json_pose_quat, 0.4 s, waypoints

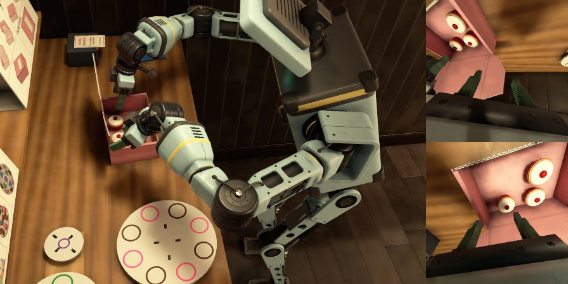R 645 -127 1010, 27 5 -96, -17 99 0, 70. L 616 113 1077, 63 -27 -73, 39 92 0, 66. Base. Camera 479 1030 2092, -10 -66 -74, -100 6 7
{"right": {"position": [0.645, -0.127, 1.010], "rotation": [0.140, -0.086, 0.986, 0.011], "gripper": 0.070}, "left": {"position": [0.616, 0.113, 1.077], "rotation": [0.362, 0.186, 0.910, -0.075], "gripper": 0.066}, "base": [0.000, 0.000, 0.000]}

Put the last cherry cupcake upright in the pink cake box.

{"right": {"position": [0.611, -0.289, 1.018], "rotation": [0.139, 0.056, 0.989, -0.008]}, "left": {"position": [0.617, 0.113, 1.077]}}
